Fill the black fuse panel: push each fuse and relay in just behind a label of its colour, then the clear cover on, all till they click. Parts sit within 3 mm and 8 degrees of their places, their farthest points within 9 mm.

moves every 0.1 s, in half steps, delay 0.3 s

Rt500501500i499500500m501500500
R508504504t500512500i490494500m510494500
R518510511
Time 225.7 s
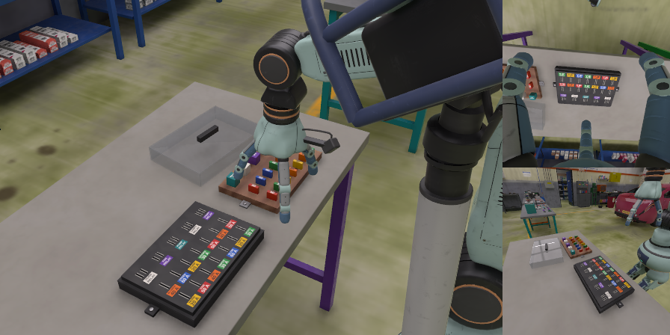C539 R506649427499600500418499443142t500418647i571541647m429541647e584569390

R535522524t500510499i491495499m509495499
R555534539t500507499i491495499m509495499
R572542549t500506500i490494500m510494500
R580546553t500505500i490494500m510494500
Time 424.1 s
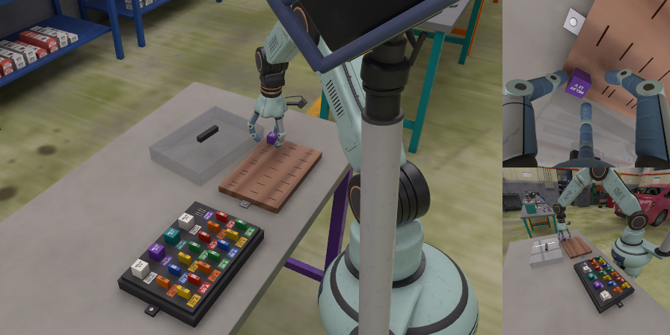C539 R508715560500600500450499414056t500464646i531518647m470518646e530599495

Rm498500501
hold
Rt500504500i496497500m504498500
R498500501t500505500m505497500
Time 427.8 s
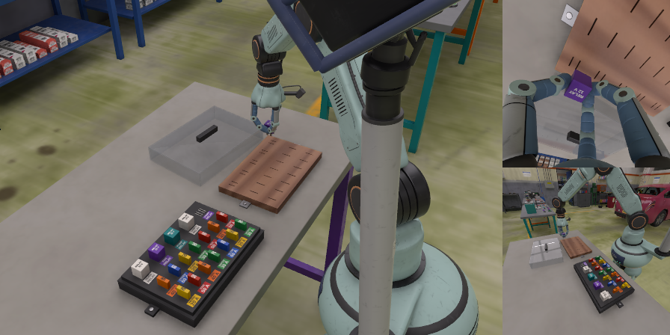C539 R504701553500600500450500414013t500470645i504505644m496505643e531590486

R445498404
R445498404
R442498403
R444500405
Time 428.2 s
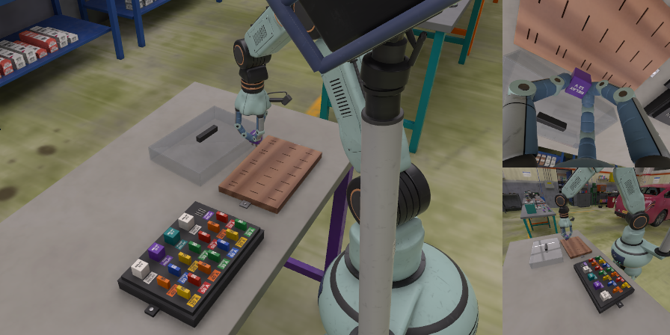C539 R492698533500600500450500414013t500470645i504505644m496505643e528584473

R445500407
R445500404
R445500404
R442500403
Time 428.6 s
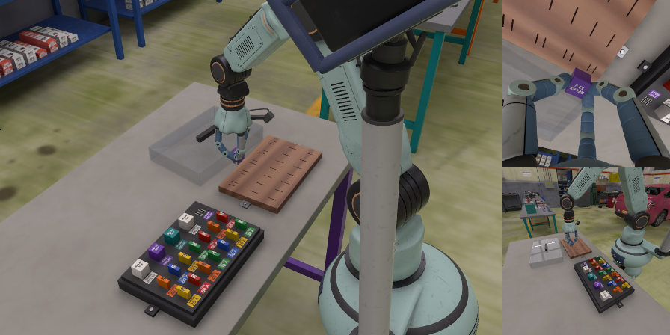C539 R480698511500600500449500414013t500470645i504505644m496505643e526580463

R444502405
R447508410
R456520426
R467530445
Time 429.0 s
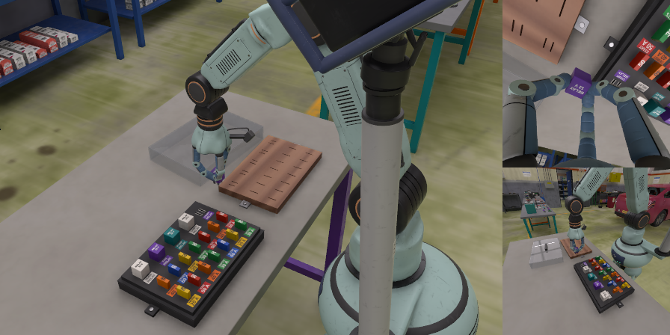C539 R467698490500600500450500414013t500470645i504505644m496505643e523579455

R482530469
R495524489500500500500
R499514498
hold
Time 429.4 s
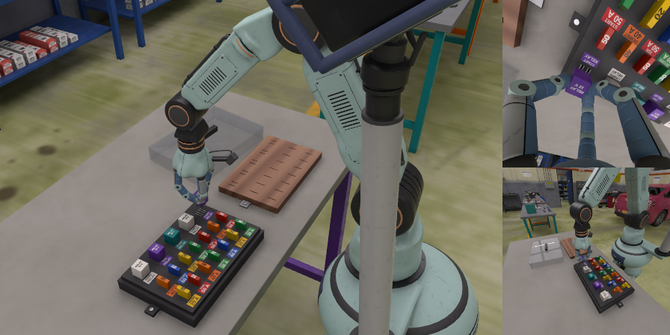C539 R460704477500600500449500414013t500470645i504505644m496505643e518581453

hold
hold
R500500500498500497500
R498502501496500495500
R498508501498500497500
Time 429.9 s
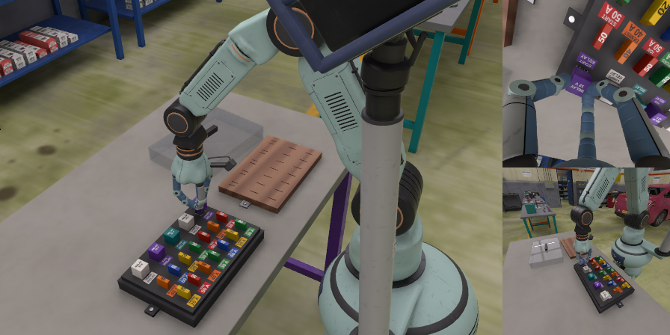C539 R460705477500600500449500414013t500470645i504505644m496505643e517582453

R500516500
R500520500t500538478
R500526500
R500528500
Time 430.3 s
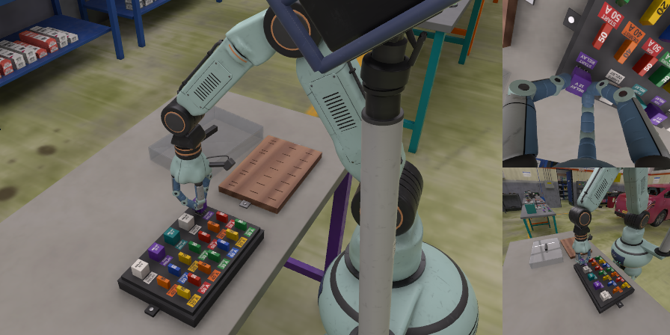C539 R460706477502600498449499414013t500470645i505505644m496506643e515583454

R500532500m536476457
R500526500
hold
hold
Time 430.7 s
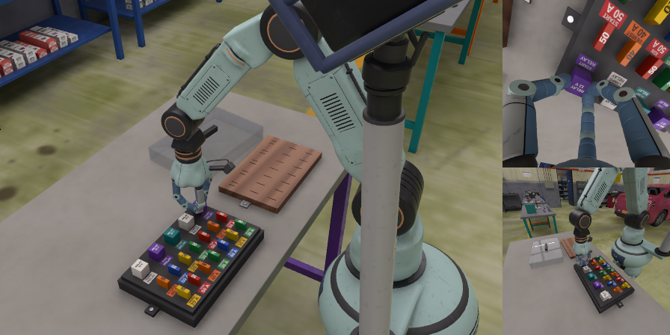C539 R460709477502600498449500414013t500470644i505505644m496506643e513584455

R500512500t500521492i477485481m522486482
R500500500t500501500i499500500m501500500
R500498500t500498500i501501500m499501500
R500498500t500497500i503502500m497502500
